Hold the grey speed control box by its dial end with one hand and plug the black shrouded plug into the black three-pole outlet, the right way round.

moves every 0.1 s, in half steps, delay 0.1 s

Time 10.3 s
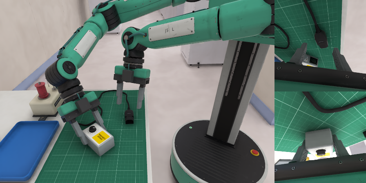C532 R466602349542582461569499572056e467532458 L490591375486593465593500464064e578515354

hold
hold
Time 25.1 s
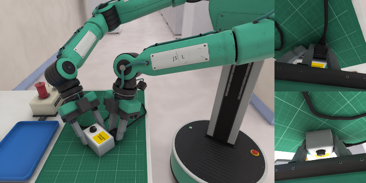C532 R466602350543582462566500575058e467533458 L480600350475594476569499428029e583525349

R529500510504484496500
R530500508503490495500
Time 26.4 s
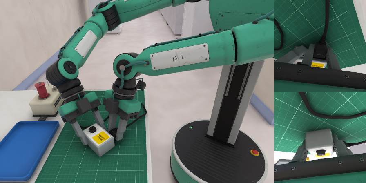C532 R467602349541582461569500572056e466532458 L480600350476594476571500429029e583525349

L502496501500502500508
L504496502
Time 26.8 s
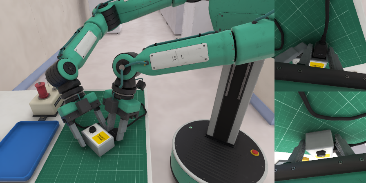C532 R466603349541582461569500573072e467532458 L480600350476594476570500429037e583525349

R499486506 L507486504
R492476512 L512470508
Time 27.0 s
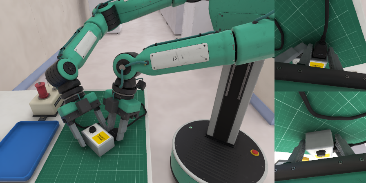C532 R467602349542582461569500573072e466532458 L480599350475594476570500429037e583525349

R486456520 L518448513e508466479
R484440528 L525430521
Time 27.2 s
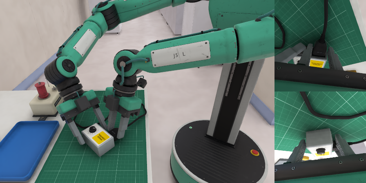C532 R465600350541582461569500573072e466531459 L481597350475594476570500428037e584523347

R491426536 L536418527
R503418539e489464539 L542414532
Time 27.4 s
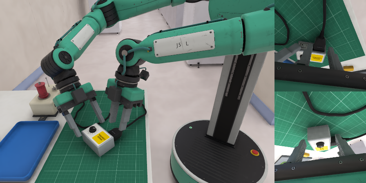C532 R463592354541582461569500573072e464527466 L484587354475594476570500428037e587515342

R515416541e491460545 L546412534
R521420539e494466544 L546420534
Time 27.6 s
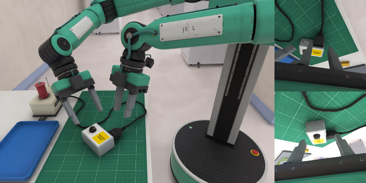C532 R463585357541582461569500573072e463524468 L487580356475594476570500428037e588512340

R519440530 L536440527
R513464518501500498500 L525462517
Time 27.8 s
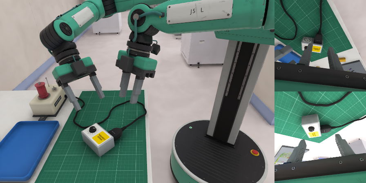C532 R465576362541582461569500573072e462520474 L492571360475594475570500428037e591506336

R505482507 L513482506
L504494502
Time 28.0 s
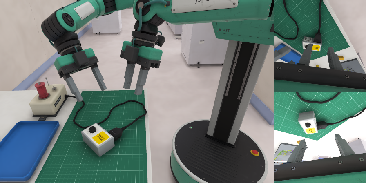C532 R466572364541582461569500572072e462518477 L495566362475594476570500428037e592504335

hold
L504496502
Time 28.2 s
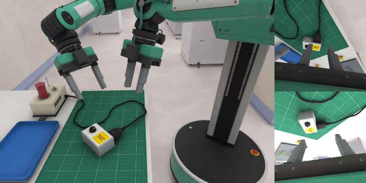C532 R466572364542582461569499573072e462518477 L495566362475594476570500428037e592504335

hold
L504498500
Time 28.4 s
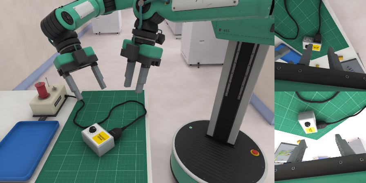C532 R466572364542582461569499573072e462518477 L495566362475594476570500428037e592503335

R504498502
hold
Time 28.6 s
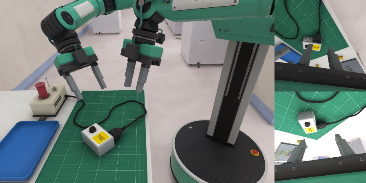C532 R466572364542582461569499573072e462518477 L495566362475594476570500428037e592504335

hold
L504498502
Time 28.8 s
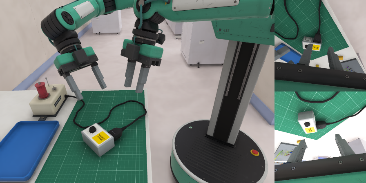C532 R466572364542582461569499573072e462518477 L495566362475594476570500428037e592504335

hold
hold
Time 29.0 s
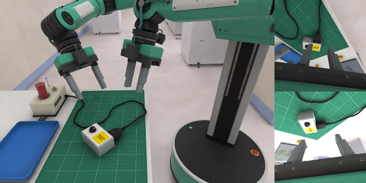C532 R466572364542582461569499573072e462518477 L495566362475594476570500428037e592504335

hold
hold
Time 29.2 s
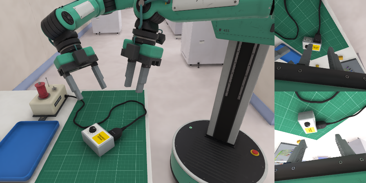C532 R466572364542582461569499573072e462518477 L495566362475594476570500428037e592504335

done
